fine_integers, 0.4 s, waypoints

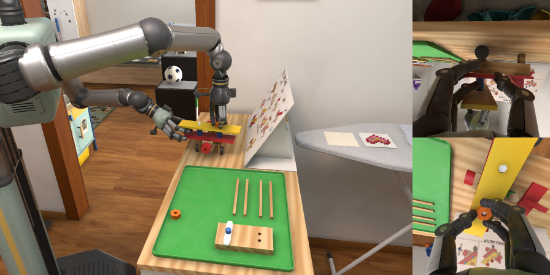R 662 -57 142, -1 -1 -100, 15 99 -1, 23, tips 0 -16 143, 23 7 142, 0 25 147, -23 9 143. L 550 23 78, 71 -49 -51, 57 82 0, 48, tips 0 31 145, 23 -10 143, 0 -35 147, -23 -9 143. Base. Camera 289 -1081 659, 26 84 -47, 95 -30 -1
66178,-5701,14185,-2291,-31233,95,2307,0,-1572,14314,2303,700,14225,0,2506,14653,-2303,867,14297,55013,2342,7768,6312,20276,-3651,4776,0,3064,14518,2303,-988,14344,0,-3482,14718,-2303,-936,14295,0,0,0

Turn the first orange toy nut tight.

66150,-5506,14168,-15291,-27386,199,829,0,5,13581,2303,669,14210,0,429,14052,-2303,823,14269,54893,2268,7756,6413,20254,-3702,3294,0,1191,14045,2303,-1062,14352,0,-623,13871,-2303,-915,14293,0,9,4
